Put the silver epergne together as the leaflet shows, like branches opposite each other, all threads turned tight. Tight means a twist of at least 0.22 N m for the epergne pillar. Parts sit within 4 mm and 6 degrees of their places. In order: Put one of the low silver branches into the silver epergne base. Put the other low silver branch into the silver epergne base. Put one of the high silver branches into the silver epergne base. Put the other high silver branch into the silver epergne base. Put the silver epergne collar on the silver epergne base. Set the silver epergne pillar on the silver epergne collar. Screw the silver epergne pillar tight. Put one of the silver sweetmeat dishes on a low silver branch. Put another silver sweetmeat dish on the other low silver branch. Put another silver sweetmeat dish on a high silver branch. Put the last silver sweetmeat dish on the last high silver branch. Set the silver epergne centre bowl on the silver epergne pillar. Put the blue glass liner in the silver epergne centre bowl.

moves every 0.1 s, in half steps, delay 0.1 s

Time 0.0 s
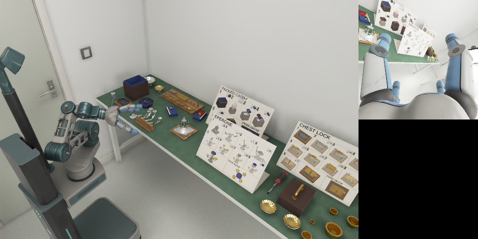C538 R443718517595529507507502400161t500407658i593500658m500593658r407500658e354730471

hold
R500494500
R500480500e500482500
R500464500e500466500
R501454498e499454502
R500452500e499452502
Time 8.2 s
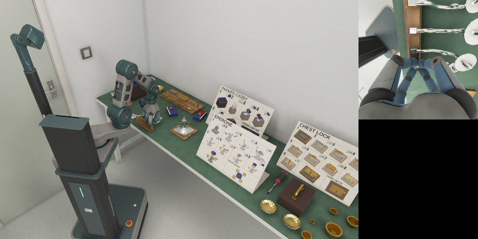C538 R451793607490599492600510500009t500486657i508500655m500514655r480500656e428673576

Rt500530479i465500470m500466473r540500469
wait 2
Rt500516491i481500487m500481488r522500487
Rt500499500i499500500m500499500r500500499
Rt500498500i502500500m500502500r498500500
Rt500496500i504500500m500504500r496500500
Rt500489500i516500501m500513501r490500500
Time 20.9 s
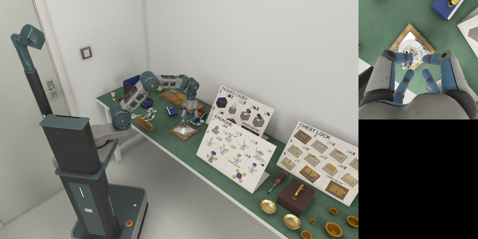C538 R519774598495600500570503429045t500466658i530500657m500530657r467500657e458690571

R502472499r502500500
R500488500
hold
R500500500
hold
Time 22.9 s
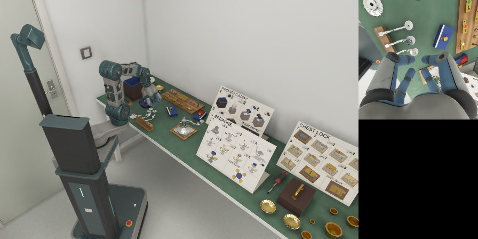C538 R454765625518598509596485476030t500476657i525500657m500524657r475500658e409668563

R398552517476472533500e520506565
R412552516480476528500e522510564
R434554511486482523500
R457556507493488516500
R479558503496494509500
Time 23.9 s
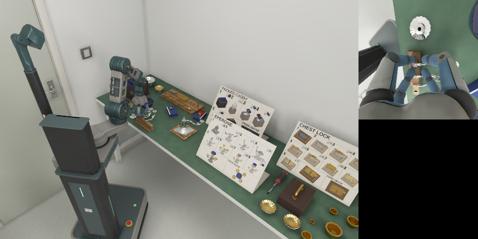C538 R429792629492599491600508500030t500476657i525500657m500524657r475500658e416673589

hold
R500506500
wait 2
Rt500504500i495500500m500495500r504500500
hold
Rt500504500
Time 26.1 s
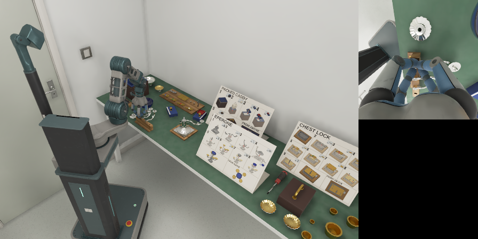C538 R428793629491599492600509500006t500487657i506500654m500512654r480500657e417674591

hold
hold
R504494500
R504478500i465499469r542499467
R503464501i465499469m499466473r542499467
R501454502i465499469m499466473r542498467
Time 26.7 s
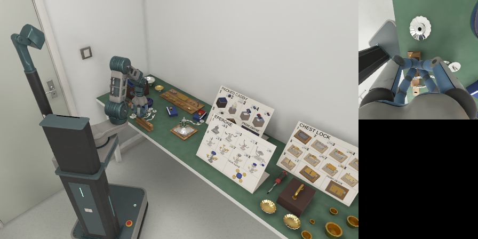C538 R429791629491599491600509499006t500487657i506500654m500512655r480500657e416673589

R500442500t500527481i467498472m499468476r539498470
R502432499500498500500t500522486i473498480m499475484r533498477
R511430496500488500500t500523485i471498478m499473482r535498475
R523434491501478502500t500526482i468498474m499470478r539498471
R542438484504462502500t500529479i465498469m499466474r542498466
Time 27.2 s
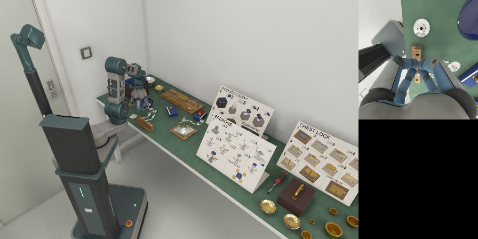C538 R430775629492599492600508503006t500487657i506500655m500512655r480500657e412670579

R556442476505448504500i465497469m499466474r542497466
R564442471507440503500i465497469m499466474r542497466
R569442470505436501500i465497469m499466474r542497466
R570444469505434501500i465497469m499466474r542497466
R570448469505434501500i465497469m499467474r542497465
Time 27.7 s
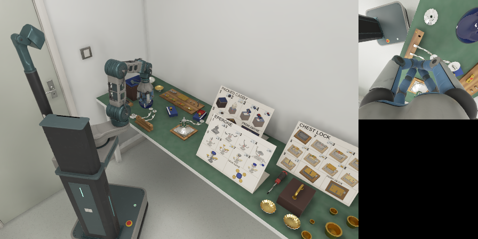C538 R444759623493600493587509548006t500488657i506500655m500512655r481500656e415669568

R570456469505434501500i465497469m499467474r542497465
R570466469505432501500i465497469m499467474r542497465
R569480471505432501500i465497469m498467475r542497465
R570490469504434500500i465497469m498467475r542497465
R570502469504434500500i465496469m498467475r542497465e537508485
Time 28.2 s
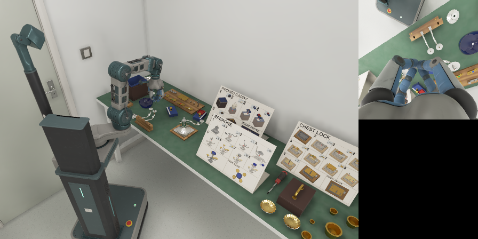C538 R463749614495600496542506590006t500487657i506500655m500512655r481500656e422670562

R570512472506434499500i465496470m498467476r542496465
R570522469506434499500i465496470m498468476r542496465
R569530470503432498500i465496470m498468476r542496465
R570538472503432498500i465496470m498468476r543496465
R569542470503434498500i465496469m498468476r543496464
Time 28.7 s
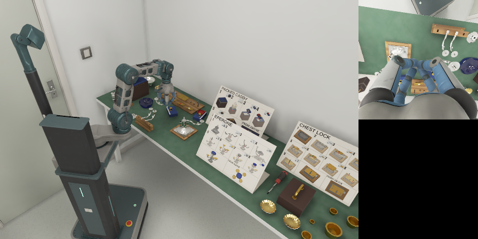C538 R482752606497600497482502598006t500488657i506500655m500512655r481500656e432672559

R566542470505438497500i465496469m498468476r543496464
R559536474505444497500i465496469m498468476r543496464
R546528479502456496500i465496470m498469477r543496464
R531520489501470497500t499529480i465496470m498469477r543496464
R515510493501486497500t499529480i465495470m498469477r543496464
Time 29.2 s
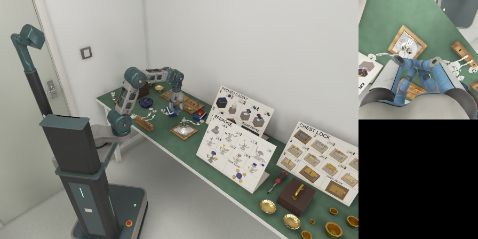C538 R498763599499600500434500575006t500487657i506500655m500512655r481500656e442677558

Ri465495470m498469478r543496464
R500498500500500500500t499529480i465495470m498469478r543496464
Rt499529480i465495470m498469478r543495464
Rt499528480i465495470m498470478r543495463
R499502498t499528480i465495470m498470478r543495463
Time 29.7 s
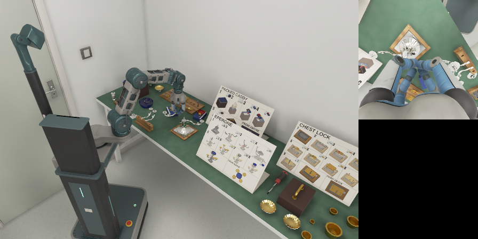C538 R500764598500600500429500571006t500488657i506500655m500512655r481500656e443678558

R501516497501502495500t499529480i465495470m498470478r543495463
R503532498502504492500t499528480i465495470m498470479r543495463
R503540498502504492500t499528480i466495470m498470479r543495463
R502542499501504495500t499529480i466495470m498470479r543495463
R501534497t499528480i466494470m498471479r543495463
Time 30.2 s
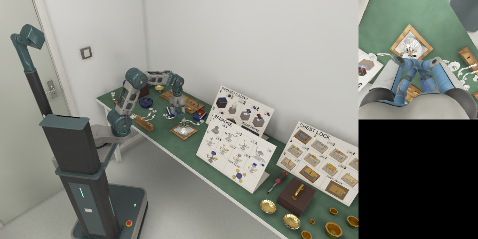C538 R501770598505600501431503572006t500487657i506500655m500512655r481500656e443678558

R499524498i466494470m498471479r543495462
R499518498i466494470m498471479r543495462
R500514500t499528480i466494471m497471480r543495463
R500510500t499528480i466494471m497471480r543495463
Rt499528480i466494470m497472480r543494462
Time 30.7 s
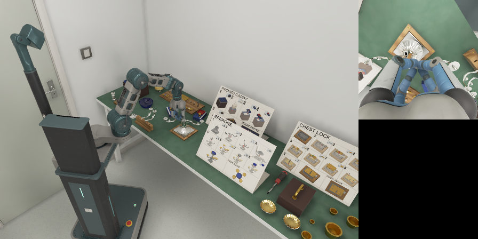C538 R501776597506600501432503573006t500488657i506500655m500512655r481500656e444679559

Rt499528480i466494471m497472480r543494462
Rt499528480i466494471m497472481r543494462
Rt499528480i466494471m497472481r543494462
R503502501t499528480i466494471m497472481r543494462
R504496500t499528480i466494471m497472481r543494462
R504502500t499528480i466493471m497473481r543494462
R502510499t499528480i466493471m497473481r544494462
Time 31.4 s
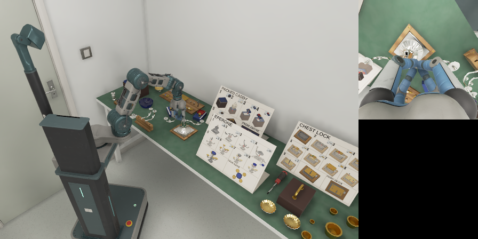C538 R501776597506600501432503573006t500488657i506500655m500512655r481500656e444679559

R500510500t499528480i466493471m497473482r544494462
Rt499528480i466493471m497473482r544494462
Rt499528480i466493471m497473482r544494461
Rt499528480i466493471m497473482r544494461
Rt499528480i466493471m497474482r544494461
R499508498t499528480i466493471m497474482r544494461
R497518499t499528480i466493471m497474483r544493461
